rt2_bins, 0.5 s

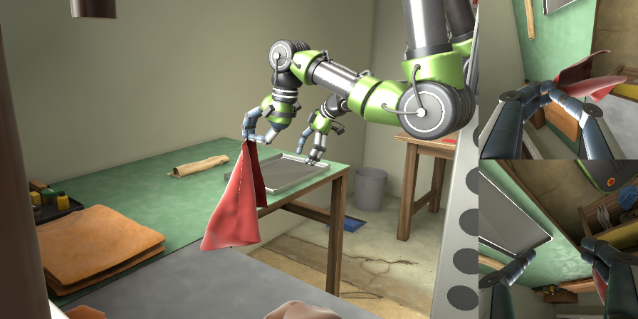R 363 -160 145, 34 24 -91, -70 71 -7, 70, tips 0 -44 145, 12 43 147, -12 43 147. L 401 130 263, 68 -18 -71, -66 27 -70, 0, tips 0 -5 141, 12 -15 146, -12 -15 145. Base. Camera -74 1053 534, 46 -83 -30, -87 -48 -1

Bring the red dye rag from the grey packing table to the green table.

0 127 128 127 129 128 127 114 128 128 128 128 128 128 128 128 128 127 125 128 127 128 129 255 128 128 128 128 128 128 128 128 128 128 128 128
